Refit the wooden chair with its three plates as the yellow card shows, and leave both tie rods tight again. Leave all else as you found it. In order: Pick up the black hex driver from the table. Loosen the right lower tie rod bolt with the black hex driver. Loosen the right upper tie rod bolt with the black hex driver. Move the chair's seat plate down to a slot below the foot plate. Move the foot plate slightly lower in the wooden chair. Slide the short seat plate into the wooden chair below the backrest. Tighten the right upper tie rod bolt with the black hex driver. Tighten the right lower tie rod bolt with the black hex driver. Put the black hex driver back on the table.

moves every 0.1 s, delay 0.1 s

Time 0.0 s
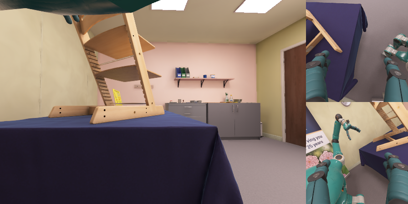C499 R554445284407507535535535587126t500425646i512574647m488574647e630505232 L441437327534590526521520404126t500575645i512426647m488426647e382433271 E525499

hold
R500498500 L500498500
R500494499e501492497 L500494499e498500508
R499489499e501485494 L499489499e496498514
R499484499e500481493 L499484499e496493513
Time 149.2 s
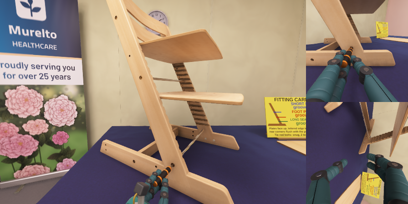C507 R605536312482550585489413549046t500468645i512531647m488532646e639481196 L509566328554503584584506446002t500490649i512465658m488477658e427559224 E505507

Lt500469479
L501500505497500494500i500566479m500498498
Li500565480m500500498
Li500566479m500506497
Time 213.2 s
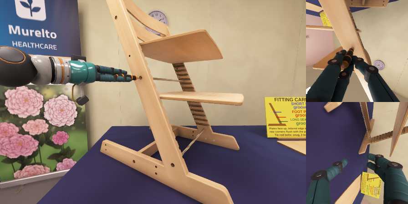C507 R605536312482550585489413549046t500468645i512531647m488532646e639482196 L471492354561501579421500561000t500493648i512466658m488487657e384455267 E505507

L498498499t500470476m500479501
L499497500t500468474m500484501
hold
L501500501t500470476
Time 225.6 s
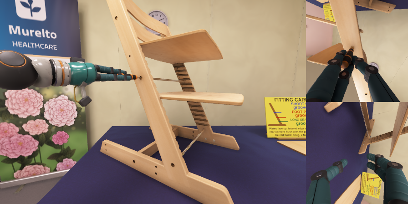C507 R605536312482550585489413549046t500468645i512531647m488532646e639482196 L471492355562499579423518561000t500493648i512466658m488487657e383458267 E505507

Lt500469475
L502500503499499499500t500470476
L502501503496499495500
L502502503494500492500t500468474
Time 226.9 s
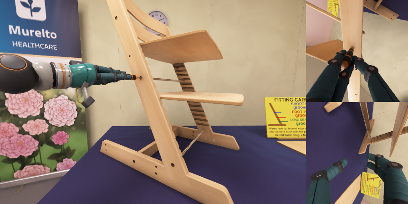C507 R605536312482550585489413549046t500468645i512531647m488532646e639482196 L471493355561498579428538557000t500493648i512466658m488487657e383461267 E505507

L503502503493500490500t500468474
L502502503493499490500
Lt500470476
L501500501t500469475
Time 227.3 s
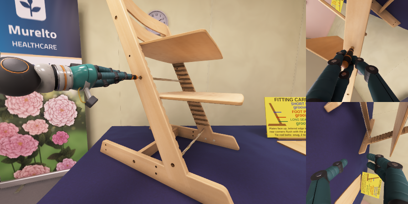C507 R605536312482550585489413549046t500468645i512531647m488532646e639482196 L472494355561497579434553553000t500493648i512466658m488487657e382463267 E505507

Lt500470476
hold
Lt500468474m500479501
Lt500470476m500484501
Lt500468474
L502499502501500502500
L503499504t500470476m500479501
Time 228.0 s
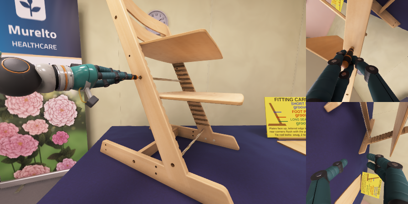C507 R605536312482550585489413549046t500468645i512531647m488532646e639482196 L472494355561498579434553553000t500493648i512466658m488487657e383463268 E505507

L503500504500500499500t500469475
L503500503498499496500t500470476m500484501
L503500503498499498500m500484501
L502499503500500501500t500468474
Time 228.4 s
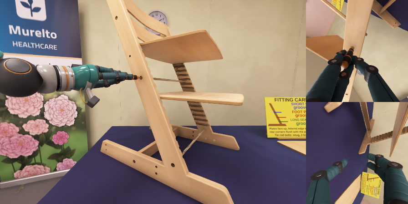C507 R605536312482550585489413549046t500468645i512531647m488532646e639482196 L472494355561497579435555552000t500493648i512466658m488487657e383464268 E505507

Lt500470476
Lt500468474
L503500503500499500500
Lt500470476
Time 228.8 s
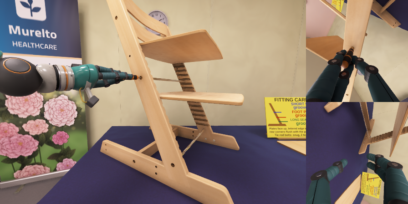C507 R605536312482550585489413549046t500468645i512531647m488532646e639482196 L472494355561497579434554553000t500493648i512466658m488487657e383463268 E505507

Lt500469475
Lt500470476
L504501502498500497500
L505502501495500493500t500468474
L505502501494500491500t500470476
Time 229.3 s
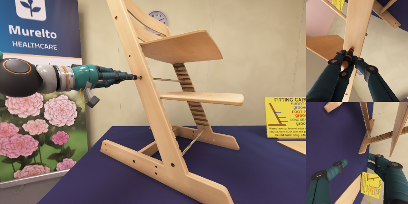C507 R605536312482550585489413549046t500468645i512531647m488532646e639482196 L472494355561497579436557552000t500493648i512466658m488487657e383464268 E505507

L505502501494500492500t500468474i500564479m500484501
L505501501496500494500m500484501
L505501502497500497500t500470476m500484501
Lt500468474m500484501
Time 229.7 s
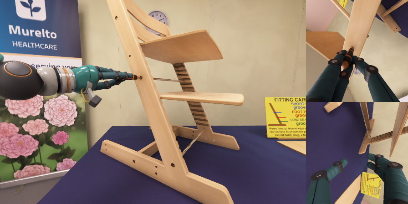C507 R605536312482550585489413549046t500468645i512531647m488532646e639482196 L473495355561496579441565548000t500493648i512466658m488485657e383466268 E505507

hold
Lt500470476m500483501
L505501501496500495500t500468474
L506501501493500492500t500470476
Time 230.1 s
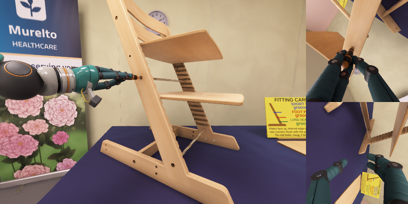C507 R605536312482550585489413549046t500468645i512531647m488532646e639482196 L473495355561496579441565548000t500493648i512466658m488485657e383466268 E505507

L506501501492500491500t500469476e503500503
L506501501492500490500t500468474m500483501e503500503
Lt500469476
L505499501497501496500m500483501
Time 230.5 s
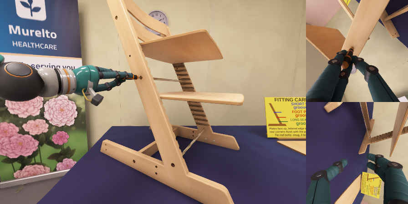C507 R605536312482550585489413549046t500468645i512531647m488532646e639482196 L473496355560496580449575542001t500493648i512466658m488483657e383466269 E505507

Lt500467475
Lt500466474
L505499501498500498500t500469477
L505499501496500495500t500467474
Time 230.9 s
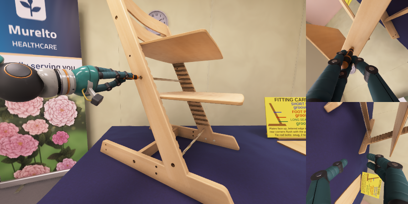C507 R605536312482550585489413549046t500468645i512531647m488532646e639482196 L473496355560496580450575542001t500493648i512466658m488483657e383467268 E505507

L506500501493500491500i500565478m500484500
L506500501492501490500t500466474i500563479
L506499501493501490500t500468477
L505499501495500493500t500467475m500480501
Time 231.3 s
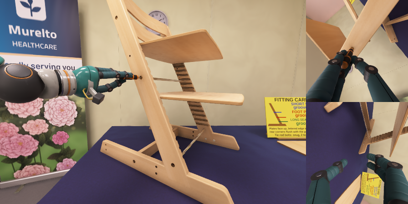C507 R605536312482550585489413549046t500468645i512531647m488532646e639482196 L473496354560496580457582537000t500492648i512466658m488484656e383468268 E505507

Li500564479m500483501
Lm500484501
Li500564479m500486501
L505498502497500496500t500467475i500565478m500487501
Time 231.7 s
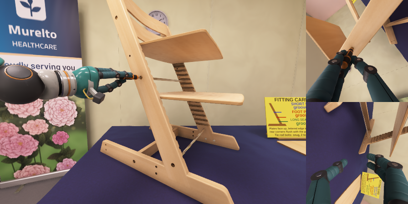C507 R605536312482550585489413549046t500468645i512531647m488532646e639482196 L473496354560495580459584535000t500492648i512466658m488483656e382468268 E505507

L505499502495500494500i500564479m500488501
L504500502493500491500m500489501
L505500502491500489500t500466475i500565478m500490501
L505500501491500489500i500564479m500492501
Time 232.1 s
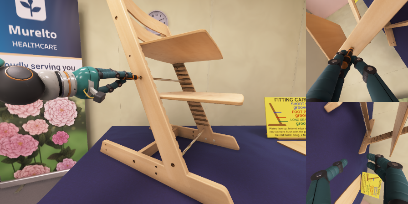C507 R605536312482550585489413549046t500468645i512531647m488532646e639482196 L474497354560495580464588532000t500492648i512466658m488483657e382469269 E505507

L504499502493500491500m500493501
L504499502t500465473i500565478m500494500
Lt500468477i500564479m500495500
Lt500466475m500497500
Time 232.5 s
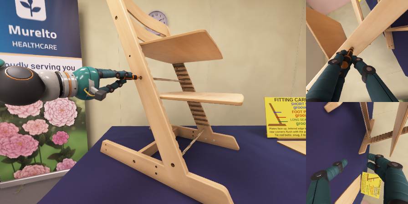C507 R605536312482550585489413549046t500468645i512531647m488532646e639482196 L474497354559495580469591528001t500492649i512466658m488482657e382470269 E505507

Lt500467476i500565478m500499500
L504499503495500493500t500468478m500500499
L504500502492500489500t500467477i500564479m500501500
L504501502491500488500t500467477i500566478m500502500
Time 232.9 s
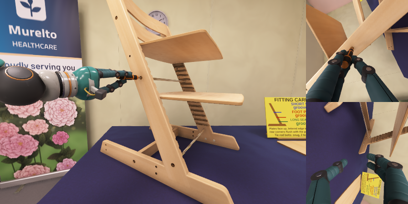C507 R605536312482550585489413549046t500468645i512531647m488532646e639482196 L474497354559495580474593525001t500493649i512465658m488484656e382470269 E505507

L505501502492500489500t500467477i500564479m500502500
Li500565478
Lt500467478i500564479m500504499
Li500565478m500505499
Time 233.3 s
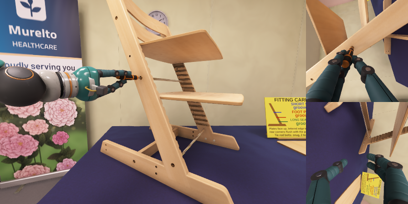C507 R605536312482550585489413549046t500468645i512531647m488532646e639482196 L474497354559495581483597518001t500493650i512466658m488483656e382472268 E505507

Li500564479m500507499
L504500503498500497500i500565478m500508499
L505501502497501494500t500467478i500564479m500509498
L506501502495501491500i500565478m500510498
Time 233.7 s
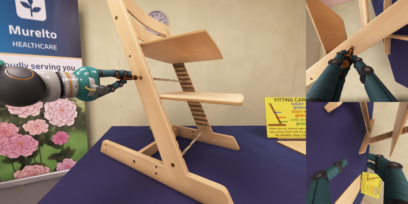C507 R605536312482550585489413549046t500468645i512531647m488532646e639482196 L474497353558495581485597517001t500493650i512466658m488483657e382472269 E505507

L506501501493501490500t500466478i500563479m500512498
L506501501493501490500t500465478i500564478m500512498
Lt501466478i499563479m499513497
Lt501466478i499564478m499516496
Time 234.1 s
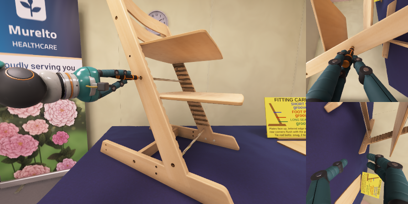C507 R605536312482550585489413549046t500468645i512531647m488532646e639482196 L475497353558494581496599510001t500493650i512467658m488483657e382474269 E505507

Lt501466478i499563479m499517495
Lt501465477i499564478m499516495
L505501502498501497500t501465478i499563479m499515496
L505501502496501494500t501464477i499564478m499515496
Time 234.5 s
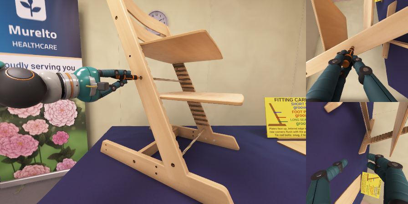C507 R605536312482550585489413549046t500468645i512531647m488532646e639482196 L475497353558494581496599510000t500493650i512467658m488489655e382474268 E505507

L506500501494501490500t500464476i500563479m500514497
L506500501493501488500t500463475i500564478m500516496
L506500501493501489500i500563479
L505500501495501492500t500462474i500564478m500516495
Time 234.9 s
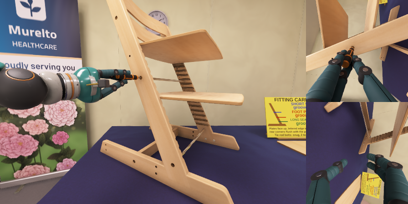C507 R605536312482550585489413549046t500468645i512531647m488532646e639482196 L475497353557494582506600504000t500494650i512467658m488489656e382475268 E505507

Li500563479m500515496
Lt500460473i500564478
Li500562479m500515495
L504499502498501496500t500460471i500564478m500516495
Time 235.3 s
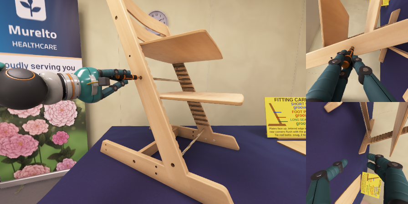C507 R605536312482550585489413549046t500468645i512531647m488532646e639482196 L476497352557494582509600501000t500494651i512467658m488489656e382476268 E505507

L504499502496501493500i500562479
L504499502495501491500t500459470i500564478
L504500502494501489500i500562479
L504500502493500489500t500457468
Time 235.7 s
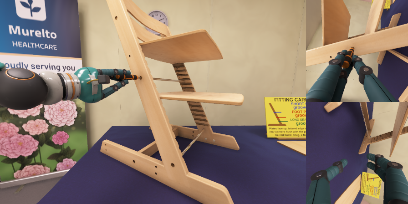C507 R605536312482550585489413549046t500468645i512531647m488532646e639482196 L476497352558494581516599496000t500495651i512468658m488490656e382477268 E505507

hold
Lt500457467
hold
Lt500456466
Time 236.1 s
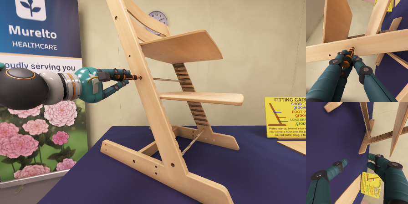C507 R605536312482550585489413549046t500468645i512531647m488532646e639482196 L477497352558494582521597493000t500495651i512469658m488490656e382477268 E505507

L502500503498500496500
L503500503496500493500
L504499502493499490500t500456465m500516495
L504499502492499488500t500455464
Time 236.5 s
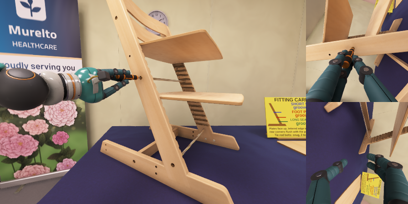C507 R605536312482550585489413549046t500468645i512531647m488532646e639482196 L477497352557493582524597491000t500495651i512469658m488489656e382478268 E505507

L504499502492500488500
hold
L503500503496500494500t500455463
Lm500518494
